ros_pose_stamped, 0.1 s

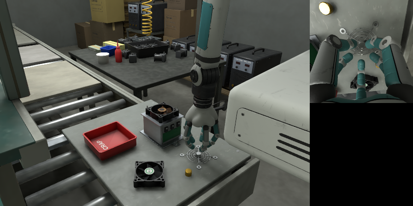R 446 -136 59, -1 0 -100, -34 94 0, 40, tips 0 -28 146, 26 -8 146, 16 22 146, -17 23 147, -26 -8 146. Base. Camera 28 452 566, 66 -60 -44, -68 -73 -1
pose: {position: {x: 0.4463, y: -0.1356, z: 0.0586}, orientation: {x: 0.174, y: -0.985, z: -0.001, w: 0.003}}
gripper: {position: 0.0395}
thumb: {thumb_x: 0.0000, thumb_y: -0.0279, thumb_z: 0.1465}
index: {index_x: 0.0257, index_y: -0.0083, index_z: 0.1465}
middle: {middle_x: 0.0161, middle_y: 0.0218, middle_z: 0.1464}
ring: {ring_x: -0.0167, ring_y: 0.0228, ring_z: 0.1465}
little: {little_x: -0.0265, little_y: -0.0083, little_z: 0.1463}
base: {forward: 0.0000, left: 0.0000, turn_left: 0.000}

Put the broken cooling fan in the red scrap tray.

pose: {position: {x: 0.4585, y: -0.1353, z: 0.1027}, orientation: {x: 0.144, y: -0.990, z: -0.001, w: 0.003}}
gripper: {position: 0.0596}
thumb: {thumb_x: 0.0000, thumb_y: -0.0389, thumb_z: 0.1464}
index: {index_x: 0.0377, index_y: -0.0123, index_z: 0.1464}
middle: {middle_x: 0.0231, middle_y: 0.0319, middle_z: 0.1464}
ring: {ring_x: -0.0232, ring_y: 0.0318, ring_z: 0.1465}
little: {little_x: -0.0375, little_y: -0.0123, little_z: 0.1463}
